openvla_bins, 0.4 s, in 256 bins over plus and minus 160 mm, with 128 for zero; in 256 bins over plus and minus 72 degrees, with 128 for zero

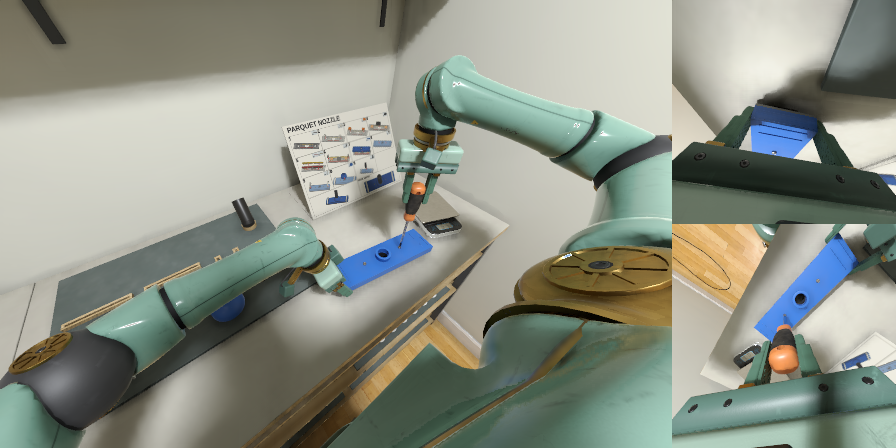R 177 -60 500, 1 73 69, -100 -6 7, 31. L 7 137 567, 39 50 77, -47 -61 63, 79. Base. Head -37 44. Camera 521, 0 -72 -70

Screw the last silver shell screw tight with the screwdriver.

129 127 129 127 68 68 51 128 128 128 128 128 128 161 128 128 128 128 128
